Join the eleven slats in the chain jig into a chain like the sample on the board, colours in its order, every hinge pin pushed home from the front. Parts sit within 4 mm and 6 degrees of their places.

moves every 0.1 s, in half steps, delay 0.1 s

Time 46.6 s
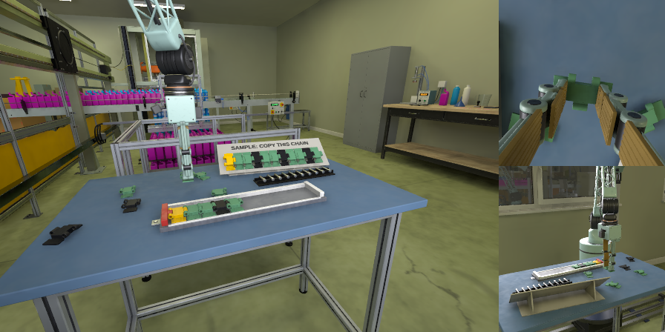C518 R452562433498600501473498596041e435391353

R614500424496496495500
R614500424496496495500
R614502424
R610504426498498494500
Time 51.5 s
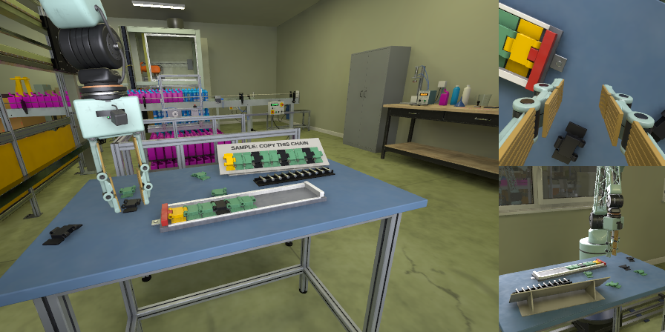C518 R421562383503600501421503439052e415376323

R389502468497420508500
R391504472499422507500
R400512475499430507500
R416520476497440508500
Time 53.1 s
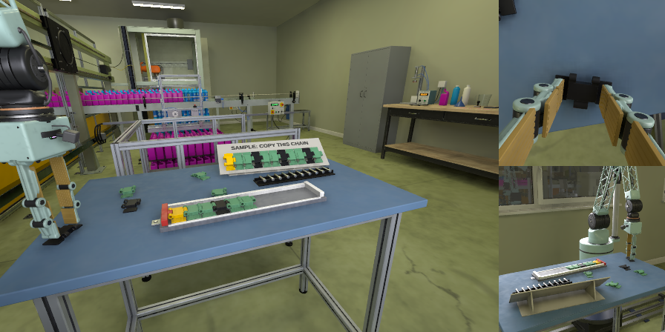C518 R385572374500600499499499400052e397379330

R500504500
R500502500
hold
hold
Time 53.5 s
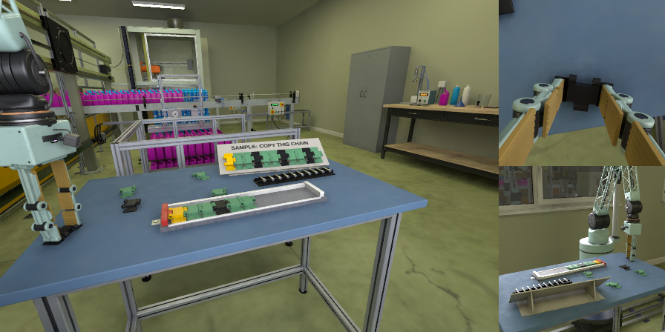C518 R385574374500600500499500400052e396380332

R500500500500500500478
hold
hold
hold
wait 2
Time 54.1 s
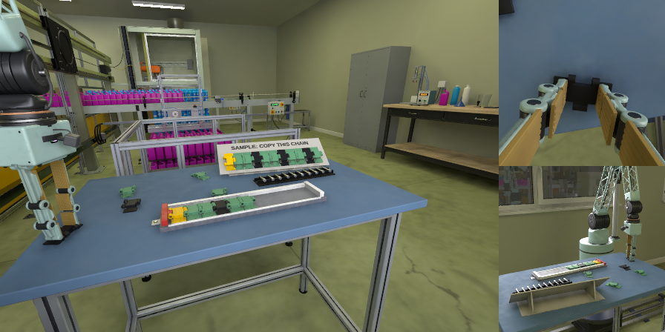C518 R385574374500600500499500400041e396380332

hold
hold
R500482500
R500464500
R506444500500504500500
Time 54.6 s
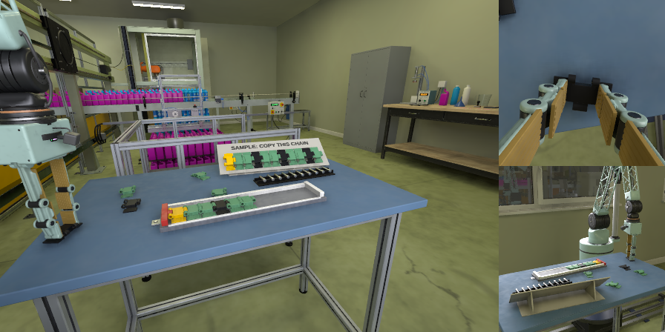C518 R385572374500600500499500400041e397379330

R519444505500512500500
R547460513500530500500
R574486521500548500500
R596500527497564499500
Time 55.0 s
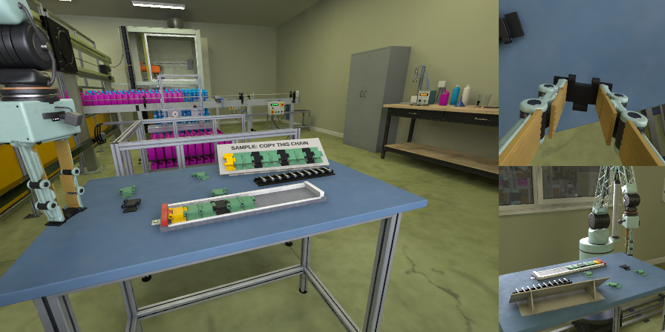C518 R391562376499600501484500401041e402375319

R607502527498570496500
R612502529500574494500
R616502529501576491500
R619500530499578492500
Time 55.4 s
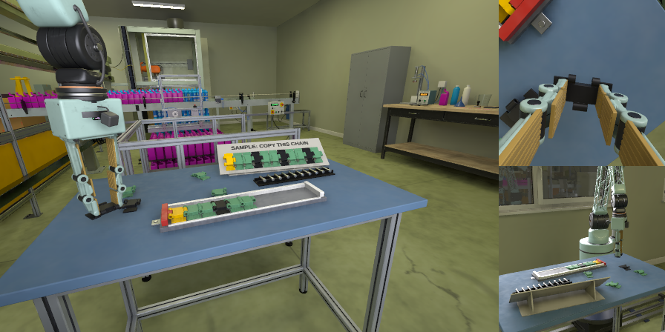C518 R412562381496600500439498421041e413375322

R622502531499580492500
R622502533499580492500
R623502531499580492500
R623500531499580492500
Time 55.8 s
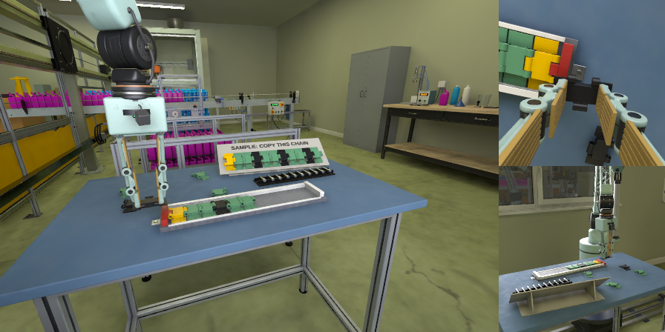C518 R440562389497600500404497474041e427378328

R624502533500580494500
R622502531500580494500
R623502531500580494500
R623502531499582492500
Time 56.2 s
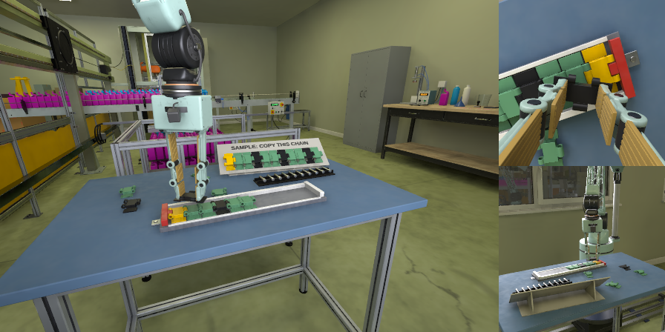C518 R462562394497600500403497523041e437381331

R622502531500580494500
R622504533500580494500
R622504533500580494500
R615510530500574494500
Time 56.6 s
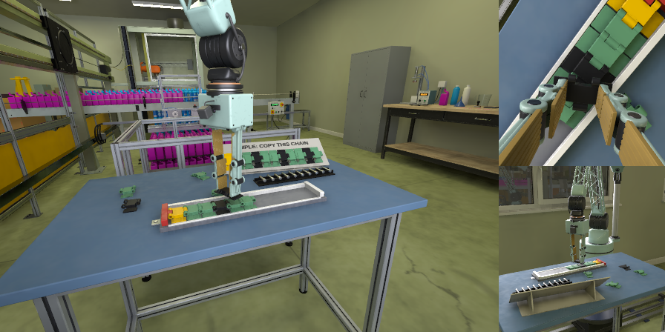C518 R490562402498600500437499577041e453387337

R600516525500566494500
R572518517500548496500
R541514511500528496500
R518506506502512495500
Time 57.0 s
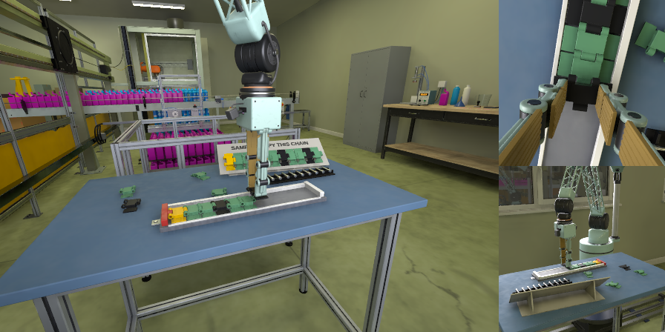C518 R505565406498600499466500594041e461391341

R505504502
hold
hold
R498512501
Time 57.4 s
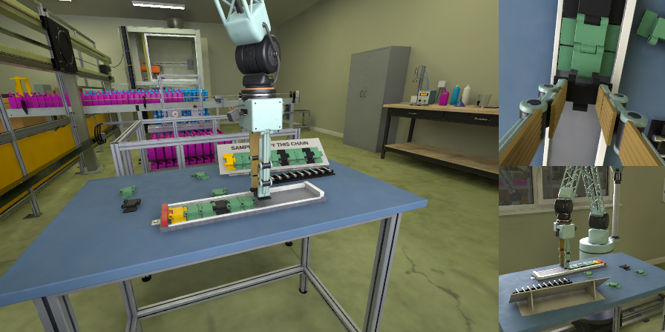C518 R506565406500600500469500595041e462392342

R498522501
R496526502
R496520502
R498514501
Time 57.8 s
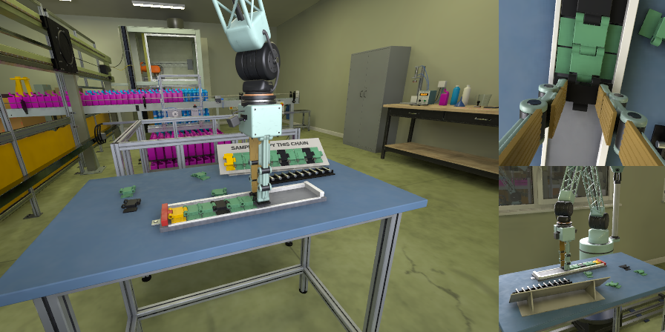C518 R505569406500600500469500595041e463393344

R498508501
hold
hold
hold
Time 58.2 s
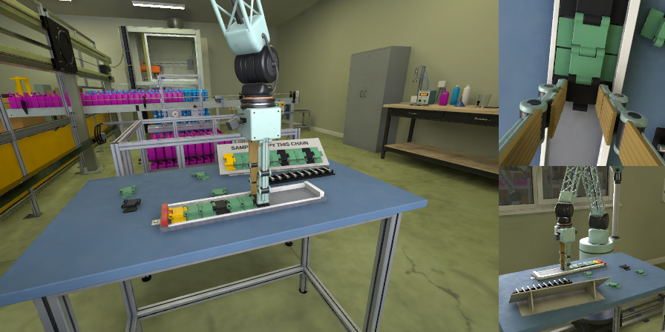C518 R505571406500600500469500595041e463394345

R500500500500500500515
R500500500500500500511
hold
hold
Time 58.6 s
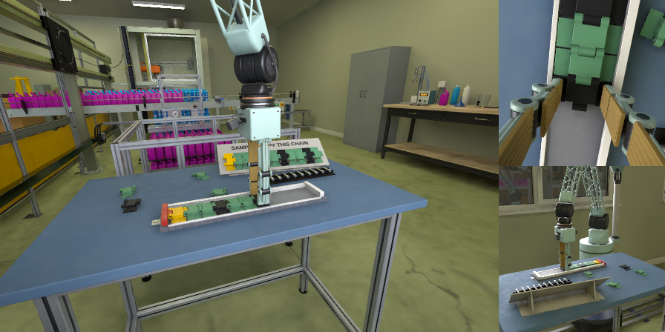C518 R505571406500600500469500595056e463394345

hold
hold
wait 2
R500486500
R498470501
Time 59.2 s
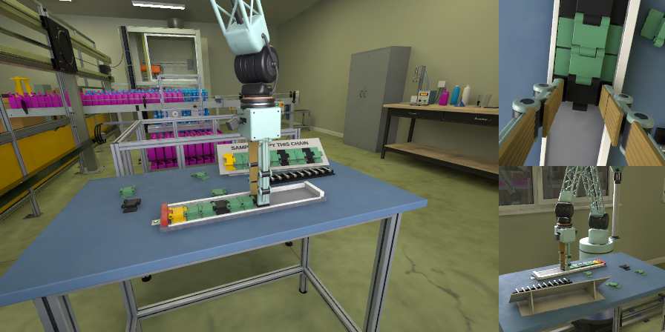C518 R505571406500600500469500595053e463394345

R493458505500498500500
R485460517500496500500
R465474541500490500500
R443490565500484500500
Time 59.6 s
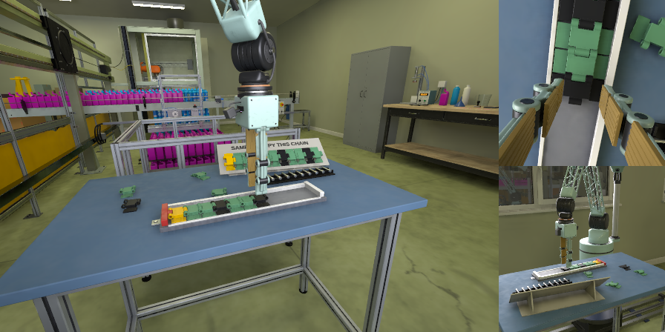C518 R502562410500600500466500594053e458391342

R422502587498480501500
R411502598499476503500
R407502604501474502500
R407500604503474501500
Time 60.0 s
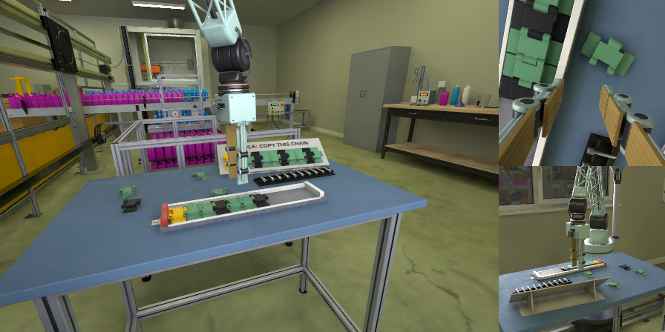C518 R487562426501600499453501588053e452393350

R406500607503476503500
R406500607503476503500
R406502607503474503500
R407508604503474503500
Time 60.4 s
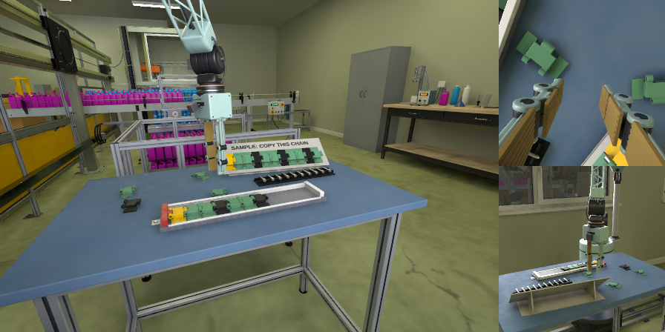C518 R468562448501600498438502579053e442399363

R416516594504478505500
R429520580506482504500
R453518552505488502500
R475512528505492502500
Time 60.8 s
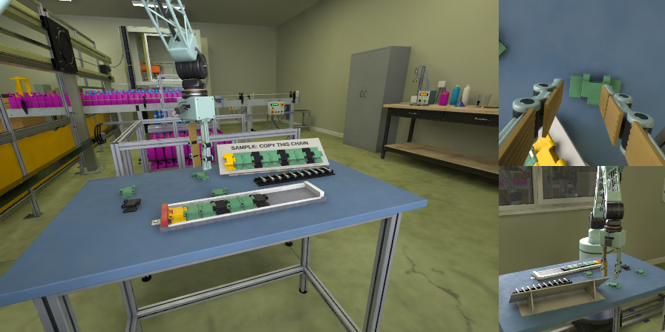C518 R451565466501600498427502569053e434407375

R493506509
hold
R502500499
hold
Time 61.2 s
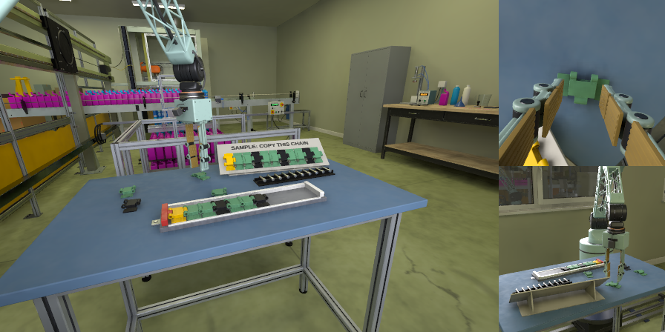C518 R449566468500600500426501567053e432408377

hold
hold
R501514502
R502528504
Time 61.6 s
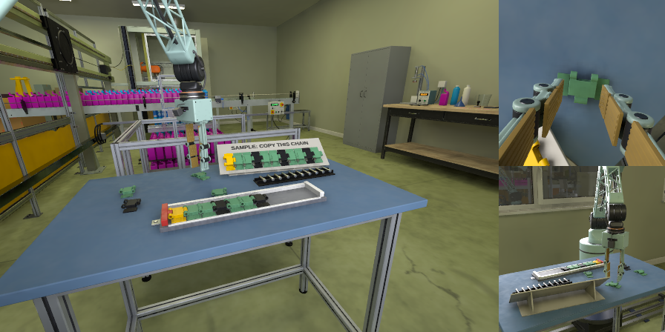C518 R450566468500600500426500567053e433408377

R501536502
R500530500
R500520500
R500512500
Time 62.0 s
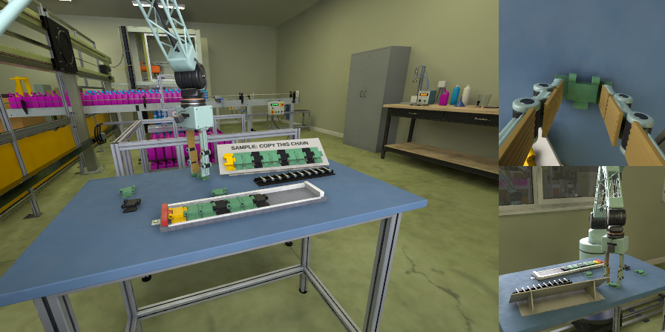C518 R450573469500600500426500567053e433411381

R500504500
hold
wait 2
R500500500500500500478
hold
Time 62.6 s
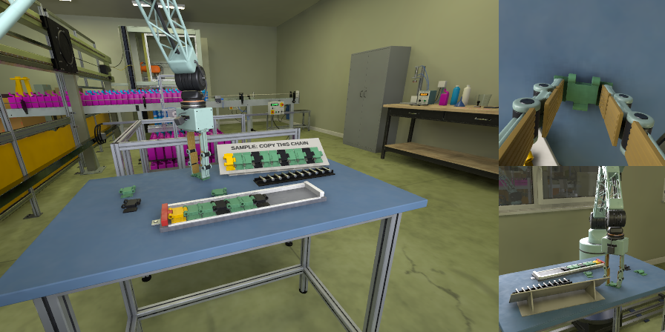C518 R450574469500600500426500567053e433412381

hold
hold
hold
hold
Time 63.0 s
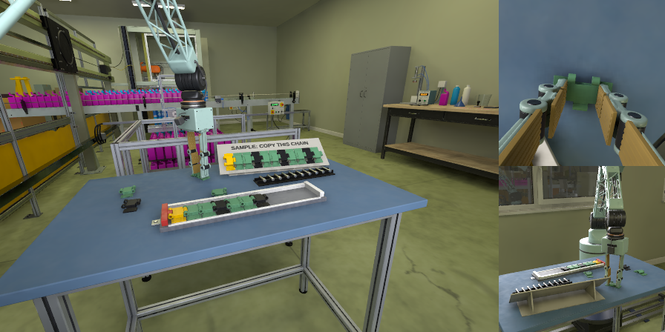C518 R450574469500600500426500567041e433412381

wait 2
R500482500
R501462497
R506440493
R514438488498502501500
